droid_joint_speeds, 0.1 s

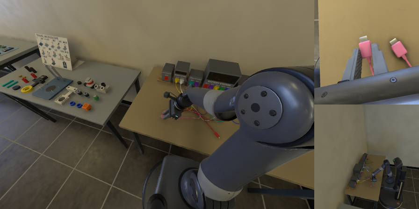R joints -22 19 110 38 53 -105, 341 234 53, -13 48 -87, 97 24 -1, 20. Torso joints 414. Base. Camera 12 177 593, 58 19 -79, 31 -95 0

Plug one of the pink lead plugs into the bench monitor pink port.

[0.05, -0.09, -0.03, -0.04, 0.06, 0.16, 1.00, 0.001, 0.000, 0.000, 0.00]
